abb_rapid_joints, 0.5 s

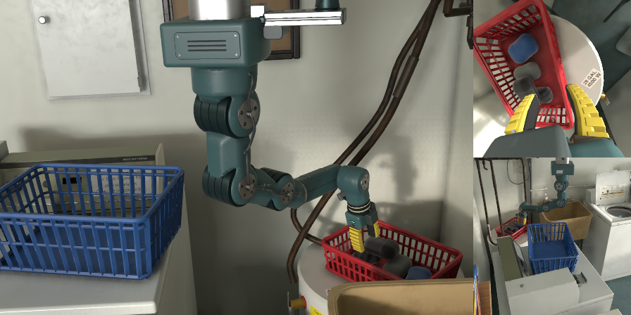R joints -65 -2 52 33 -3 -67 99, 271 413 176, 16 24 -96, -52 -80 -29, 51. Torso joints 390. Base. Camera 312 -954 968, -28 89 -36, 96 28 -6
MoveAbsJ [-64.9,-2.1,52.4,33.1,-2.7,-66.7,98.8], vmax, fine, tool0;
g_MoveTo 51.1;
Set_torso [389.8];
Set_base [0.0,0.0,0.0];

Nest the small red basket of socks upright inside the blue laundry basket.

MoveAbsJ [-64.9,-2.6,53.1,34.4,-2.7,-68.1,98.8], vmax, fine, tool0;
g_MoveTo 50.3;
Set_torso [356.8];
